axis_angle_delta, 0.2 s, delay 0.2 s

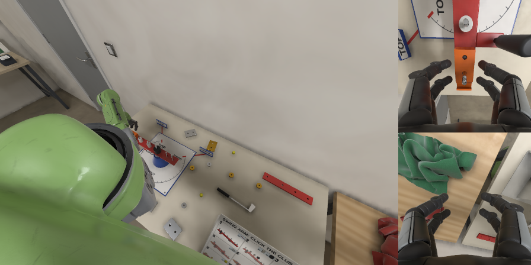R 254 -598 202, -1 1 -100, -34 94 1, 60, tips 18 -38 146, 18 38 146, -18 38 146, -18 -38 146. L 351 687 158, 1 0 -100, -100 2 -1, 50, tips 19 33 146, 18 -33 147, -18 -33 147, -18 33 146. Base. Camera 97 39 864, 52 31 -79, 51 -86 0

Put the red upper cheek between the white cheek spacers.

right position: 10.1 0.1 -2.7; rotation: -0.01 -0.02 1.00 13.4; gripper: 6.0; thumb: 0.0 0.0 0.0; index: 0.0 0.0 0.0; middle: 0.0 0.0 0.0; ring: 0.0 0.0 0.0
left position: -5.3 0.8 4.3; rotation: -0.19 0.64 -0.74 0.6; gripper: 5.2; thumb: 0.0 0.1 0.0; index: 0.0 -0.1 0.0; middle: 0.0 -0.1 0.0; ring: 0.0 0.1 0.0
base: 0.0 0.0 0.0
